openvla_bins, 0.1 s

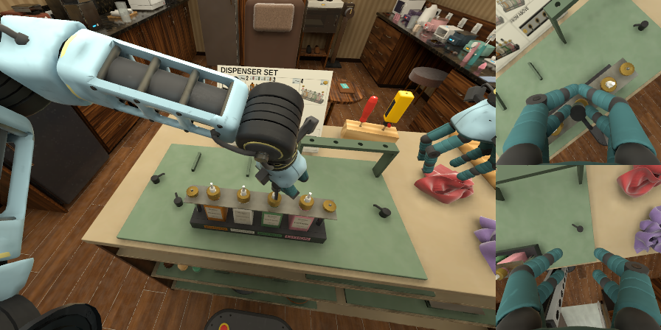R 398 -1 388, 0 67 74, 96 21 -20, 43, tips 18 -30 131, 19 30 131, -19 30 131, -19 -30 131. L 79 26 418, 24 33 91, 69 61 -40, 0, tips 19 5 128, 19 -5 128, -19 -17 131, -19 17 130. Base. Camera 546, 0 -67 -74

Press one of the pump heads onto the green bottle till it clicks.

128 128 128 128 128 128 99 128 128 128 128 128 128 128 128 128 128 128 128 128 128 128 128 128 128 0 128 128 128 128 128 128 128 128 128 128 128 128 128 128 128
